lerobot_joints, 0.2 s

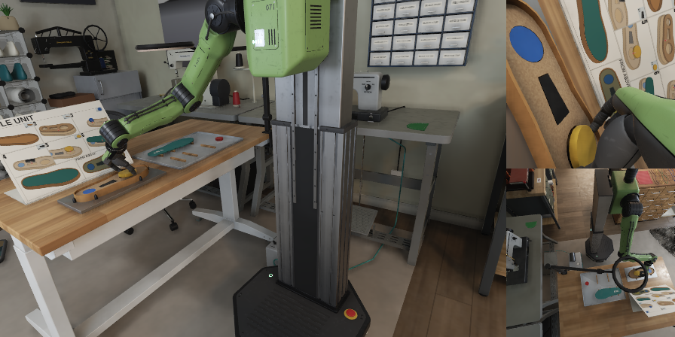R joints -7 44 88 -99 64, 277 -551 49, -53 -11 -84, 23 -97 -1, 35, tips 15 12 125, 15 80 125, 6 44 63, -10 43 56. Torso joints 753. Base. Camera 799 495 464, -71 -60 -38, -62 78 -7
{"j1.pos": -7.5, "j2.pos": 43.5, "j3.pos": 88.1, "j4.pos": -99.3, "j5.pos": 64.1, "grip.pos": 36, "thumb_x.pos": 15.0, "thumb_y.pos": 12.2, "thumb_z.pos": 124.6, "index_x.pos": 14.9, "index_y.pos": 80.0, "index_z.pos": 125.2, "middle_x.pos": 6.3, "middle_y.pos": 44.4, "middle_z.pos": 63.2, "ring_x.pos": -10.2, "ring_y.pos": 42.7, "ring_z.pos": 56.0, "t1.pos": 752.7, "forward.pos": 0.0, "left.pos": 0.0, "turn_left.pos": 0.0}

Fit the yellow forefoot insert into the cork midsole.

{"j1.pos": -7.6, "j2.pos": 44.6, "j3.pos": 90.7, "j4.pos": -102.5, "j5.pos": 63.7, "grip.pos": 42, "thumb_x.pos": 15.0, "thumb_y.pos": 8.9, "thumb_z.pos": 124.6, "index_x.pos": 14.9, "index_y.pos": 83.1, "index_z.pos": 125.3, "middle_x.pos": 6.3, "middle_y.pos": 43.9, "middle_z.pos": 63.5, "ring_x.pos": -10.2, "ring_y.pos": 42.7, "ring_z.pos": 55.9, "t1.pos": 752.7, "forward.pos": 0.0, "left.pos": 0.0, "turn_left.pos": 0.0}
